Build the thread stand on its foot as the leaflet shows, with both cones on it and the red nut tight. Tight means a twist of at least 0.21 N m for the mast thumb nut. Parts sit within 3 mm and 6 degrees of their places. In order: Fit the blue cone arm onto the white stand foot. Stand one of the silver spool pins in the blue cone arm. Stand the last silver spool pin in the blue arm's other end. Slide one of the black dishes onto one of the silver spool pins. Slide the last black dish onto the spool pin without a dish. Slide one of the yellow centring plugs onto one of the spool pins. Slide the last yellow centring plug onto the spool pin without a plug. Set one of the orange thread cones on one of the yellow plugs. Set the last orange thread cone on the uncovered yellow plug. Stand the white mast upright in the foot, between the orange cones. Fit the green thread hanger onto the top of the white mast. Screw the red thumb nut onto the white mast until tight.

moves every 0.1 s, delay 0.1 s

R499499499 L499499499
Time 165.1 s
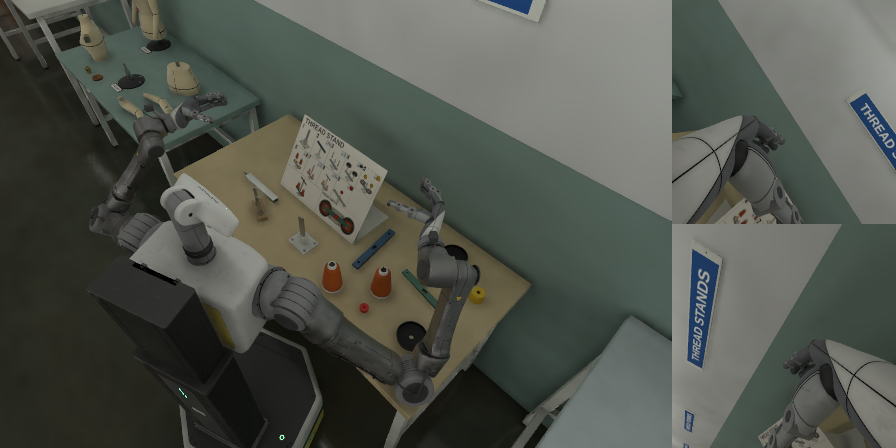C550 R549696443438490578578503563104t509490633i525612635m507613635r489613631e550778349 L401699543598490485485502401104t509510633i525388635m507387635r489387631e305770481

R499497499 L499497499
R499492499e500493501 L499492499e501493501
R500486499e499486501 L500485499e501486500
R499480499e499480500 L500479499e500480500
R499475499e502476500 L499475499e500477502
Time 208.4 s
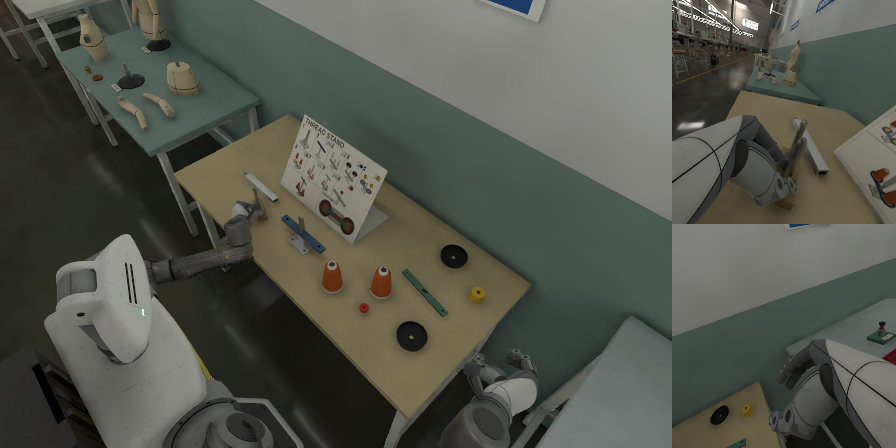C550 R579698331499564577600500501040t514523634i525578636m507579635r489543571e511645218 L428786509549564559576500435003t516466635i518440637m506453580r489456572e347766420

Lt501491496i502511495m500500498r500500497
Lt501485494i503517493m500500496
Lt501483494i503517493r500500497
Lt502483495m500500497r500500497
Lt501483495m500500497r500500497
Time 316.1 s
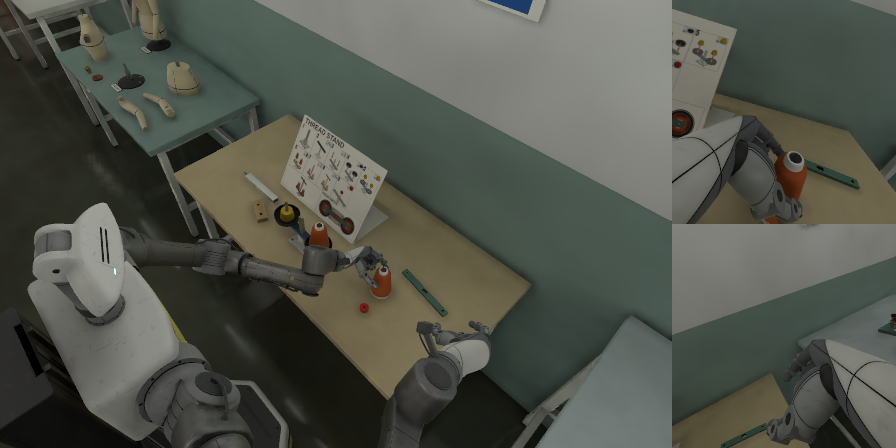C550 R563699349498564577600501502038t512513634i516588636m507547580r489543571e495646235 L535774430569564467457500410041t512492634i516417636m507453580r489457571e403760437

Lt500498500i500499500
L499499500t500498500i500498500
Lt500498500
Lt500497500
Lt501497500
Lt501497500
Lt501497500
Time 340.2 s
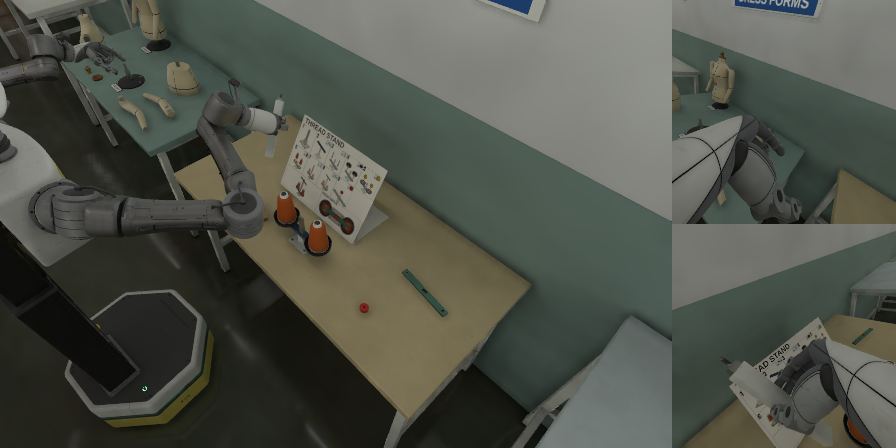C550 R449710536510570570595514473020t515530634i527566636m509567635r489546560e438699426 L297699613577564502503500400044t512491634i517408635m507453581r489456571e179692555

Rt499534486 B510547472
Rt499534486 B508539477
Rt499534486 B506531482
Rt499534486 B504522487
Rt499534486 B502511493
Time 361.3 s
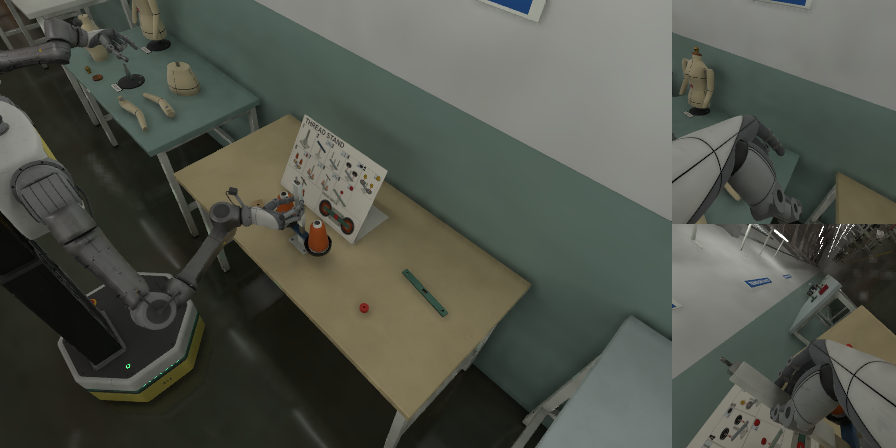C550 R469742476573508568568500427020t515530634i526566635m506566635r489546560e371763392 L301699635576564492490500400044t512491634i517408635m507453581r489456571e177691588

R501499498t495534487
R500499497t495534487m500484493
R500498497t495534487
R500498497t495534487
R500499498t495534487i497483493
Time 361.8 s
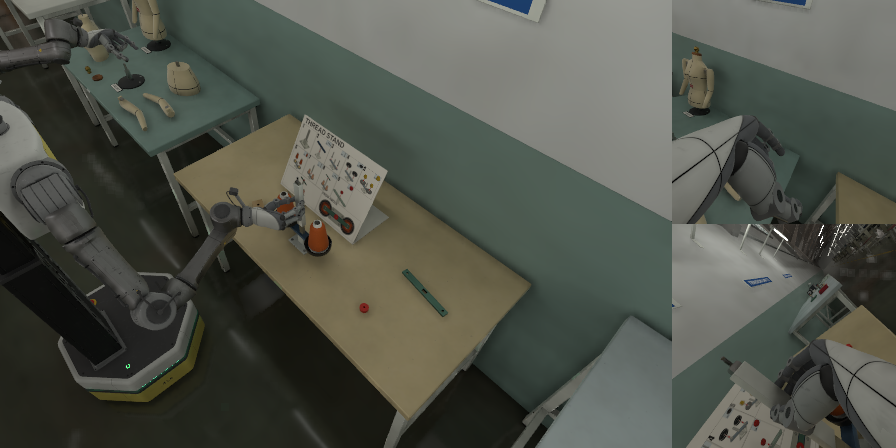C550 R469742476573509568568500427020t515530634i526566635m507566635r489546560e371762392 L301699635576564492490500400044t512491634i517408635m507453581r489456571e177691588

R500500498t495534487
R500501498t495534487
Rt495534487
R500502499t495534487m498485493
Rt495534487
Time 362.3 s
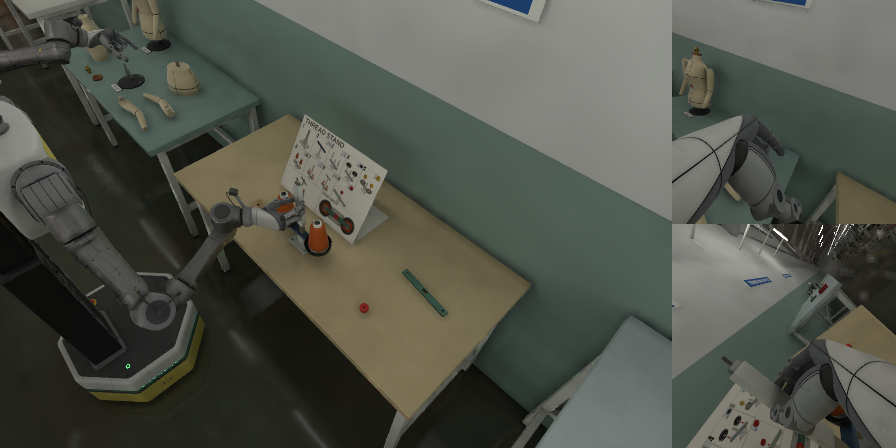C550 R469742476573509568568501427020t515529634i526565635m508565635r489546560e370762392 L301699635576564492490500400044t512491634i517408635m507453581r489456571e177691588

Rt496534487m499485493
Rt496534487
Rt496534487
Rt496534487
R501501498t496534487
R500500497499500500500t496534487
Rt496534487
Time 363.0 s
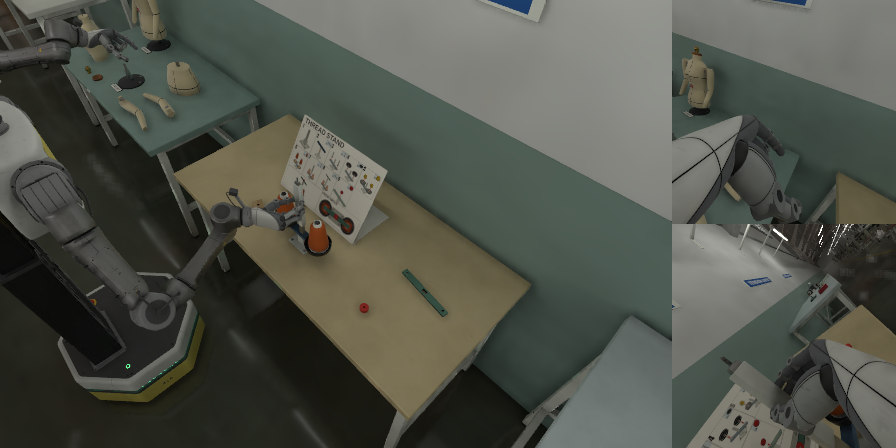C550 R469742476573508568568501427020t515529634i526565635m508566635r489546560e370763392 L301699635576564492490500400044t512491634i517408635m507453581r489456571e177691588

R500500498t496534487
R500500499t496534487
R500501499t496534487
Rt496534487
R500500497t496534487
R500499497t496534487
R500500498t496534487
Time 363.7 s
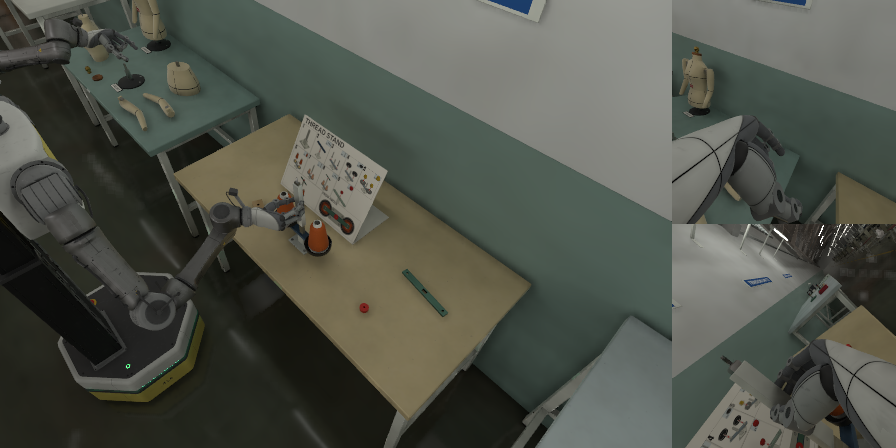C550 R469742475573509568568500427020t515529634i526565635m508565635r489546560e370763391 L301699635576564492490500400044t512491634i517408635m507453581r489456571e177691588

Rt496534487
R499501499t496534487
Rt496534487
R500501498t496534487
R500500497t496534487
R500500498t496534487
R500500499t497534487
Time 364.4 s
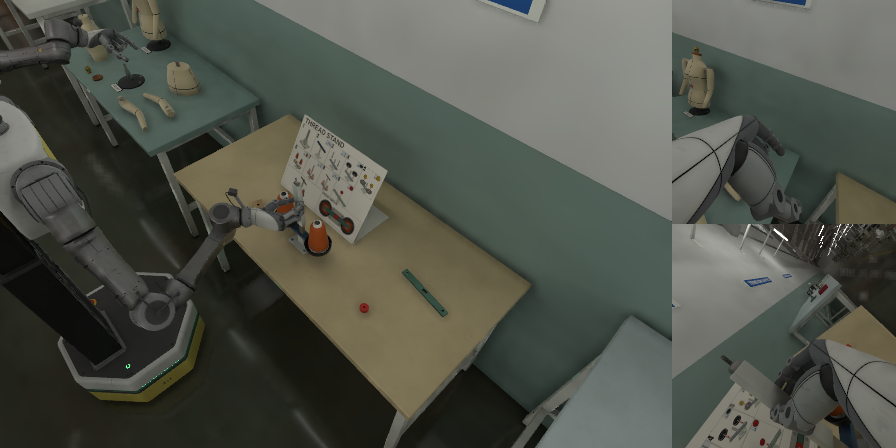C550 R469742475573509568568500427020t515529634i526565635m508565635r489546560e370763391 L301699635576564492490500400044t512491634i517408635m507453581r489456571e177691588

Rt497534487
Rt497534487
R500501499t497534487
R499500498t497534487
R498499497t497534487
R500499498t497535486
R500500498t497535486
Rt497534487
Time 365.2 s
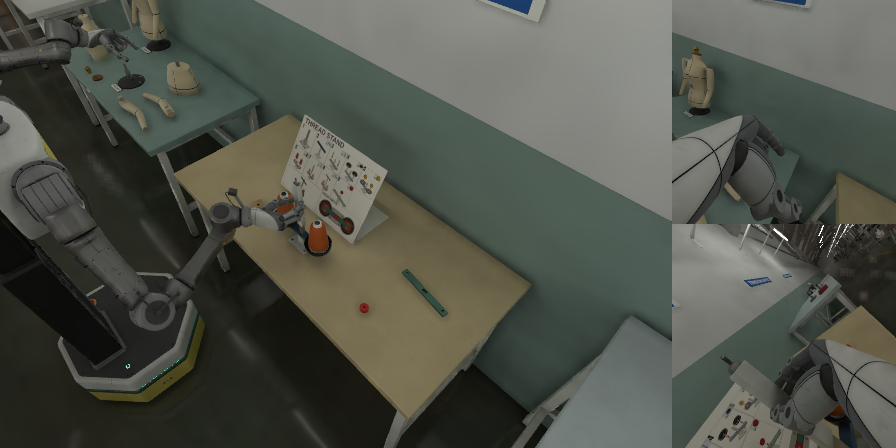C550 R469742475573509568568500427020t515530634i526565635m508566635r489546560e370763392 L301699635576564492490500400044t512491634i517408635m507453581r489456571e177691588

R500501499t497534487
Rt497534487
R499501498t497534487
R497500498t497534487
R497499497t497535486
Rt497535487
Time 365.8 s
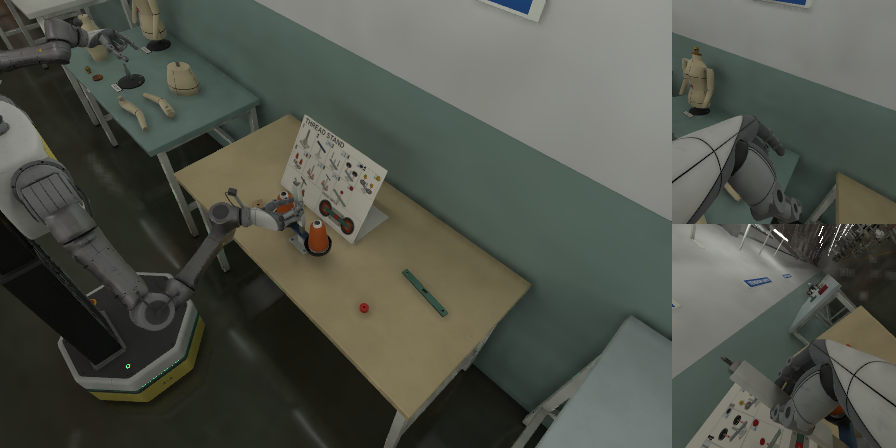C550 R468742475573509568568500427020t515530634i527566635m508566635r489546560e369763392 L301699635576564492490500400044t512491634i517408635m507453581r489456571e177691588

R497498498t497534487
R498498499t498535487
R499499500t498535487
Rt498535487
R499500499t498535487
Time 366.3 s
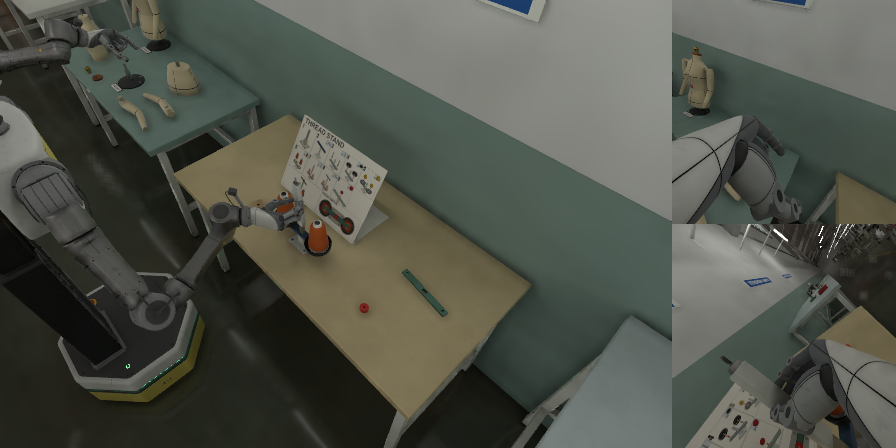C550 R468742476573509568568500427020t515530634i527565635m508566635r489546560e370763392 L301699635576564492490500400044t512491634i517408635m507453581r489456571e177692588

R499501499t498535487
R498501498t498535487
R498500497t498535487
R497499498t498535486
R498498499t498535486
R499499499t498535486
R499500499t498535486
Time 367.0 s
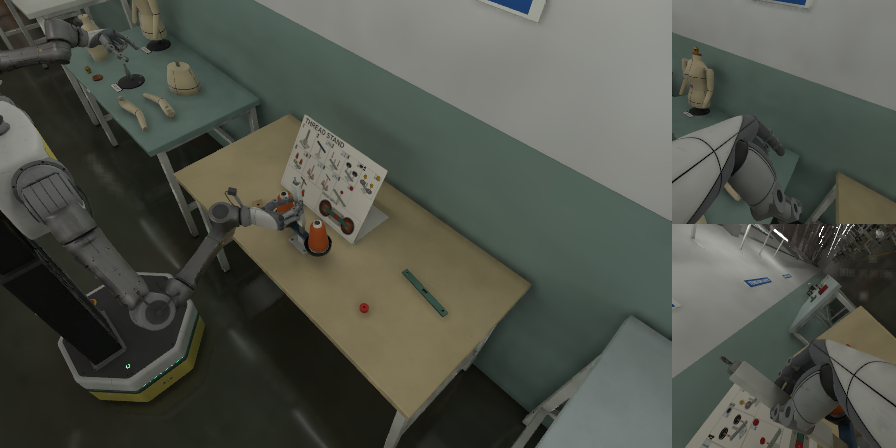C550 R468742476573509568568500427020t515530634i527565635m508566635r489546560e369763392 L301699635576564492490500400044t512491634i517408635m507453581r489456571e177692588

Rt498535486
R500501499t498535486
Rt498534486
Rt498535486
Rt498535486
Rt499534486
Rt499534486
R500499499t499534486
Rt499534487
Rt499535487
Rt499535487
Rt499535487
Rt499535486
Rt499535486
Rt499535486
Rt499525492i497488496m498489495
R499500499t499507498i499497499m499497499e497504504
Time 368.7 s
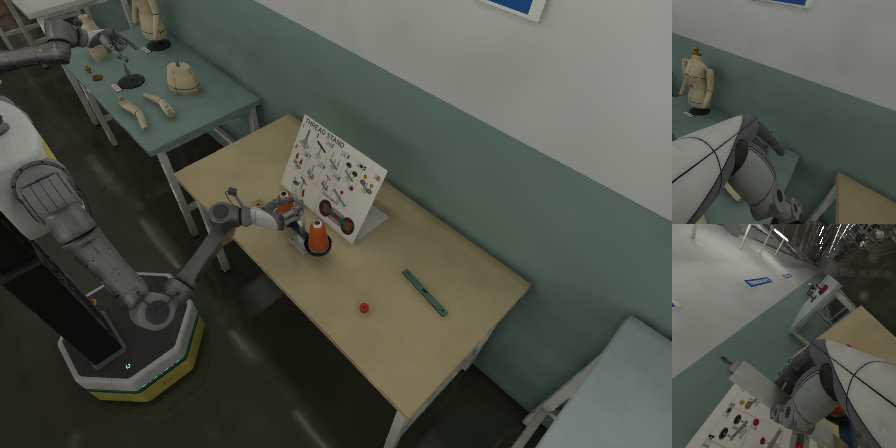C550 R468742476573509568568500427020t515530634i527565635m508566635r489546560e369764392 L301699635576564492490500400044t512491634i517408635m507453581r489456571e177691588

R499501499t500499500i500501500m501500500e494506505
Rm501500500e496504504
Rm500501500
Rt500499500i500501500
Rt500497500i500503500m500503500
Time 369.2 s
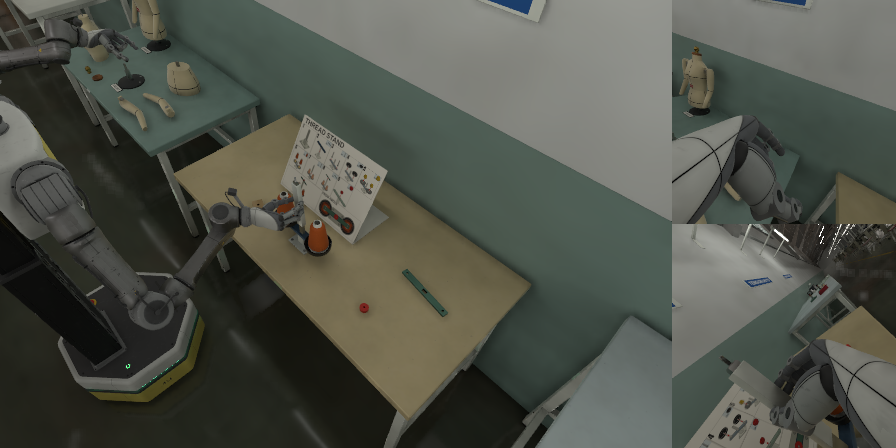C550 R468742476573509568568500427024t515527634i527568635m508568636r489546560e368765394 L301699635576564492490500400044t512491634i517408635m507453581r489456571e177691588

Rt499494499i500509499m500508499r500499504
Rt499494500i499510500m500511500r500497507
Rt500497500m499508500r500497507
Rr500499506
R500500499t500501500r500500504
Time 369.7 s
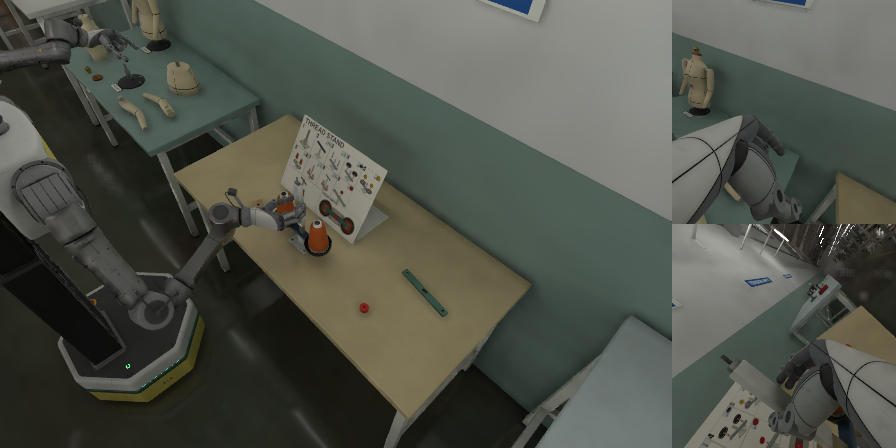C550 R468742476573509568568500427041t514521634i526578635m507579635r489543567e368765394 L301699635576564492490500400044t512491634i517408635m507453581r489456571e177691588

Rt500501500r500500503
Rr500500502e497503504
Re495505506
hold
hold
